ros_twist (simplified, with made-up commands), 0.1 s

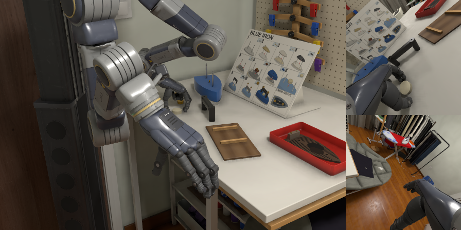R 302 -420 1040, 0 0 -100, 94 -34 0, 96, tips 15 -12 123, 21 106 124, 4 106 125, -13 107 122, -28 104 102. L 163 373 835, 0 0 -100, -95 -32 0, 52, tips 15 -14 124, 23 -80 125, 6 -80 125, -10 -40 66, -21 -39 60. Base. Camera 394 -1030 1441, -16 90 -41, 99 16 -4

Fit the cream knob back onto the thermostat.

right_twist: {linear: {x: 0.000, y: 0.000, z: 0.000}, angular: {x: 0.00, y: 0.00, z: 0.00}}
right_gripper: {position: 0.096}
right_thumb: {thumb_x: 0.000, thumb_y: 0.000, thumb_z: 0.000}
right_index: {index_x: 0.000, index_y: 0.000, index_z: 0.000}
right_middle: {middle_x: 0.000, middle_y: 0.000, middle_z: 0.000}
right_ring: {ring_x: 0.000, ring_y: 0.000, ring_z: 0.000}
right_little: {little_x: 0.000, little_y: 0.000, little_z: 0.000}
left_twist: {linear: {x: 0.000, y: 0.000, z: 0.000}, angular: {x: 0.00, y: 0.00, z: 0.00}}
left_gripper: {position: 0.050}
left_thumb: {thumb_x: -0.009, thumb_y: 0.038, thumb_z: -0.002}
left_index: {index_x: 0.000, index_y: -0.026, index_z: -0.001}
left_middle: {middle_x: 0.000, middle_y: -0.022, middle_z: -0.003}
left_ring: {ring_x: 0.000, ring_y: 0.000, ring_z: 0.000}
left_little: {little_x: 0.000, little_y: 0.000, little_z: 0.000}
cmd_vel: {linear: {x: 0.000, y: 0.000}, angular: {z: 0.00}}
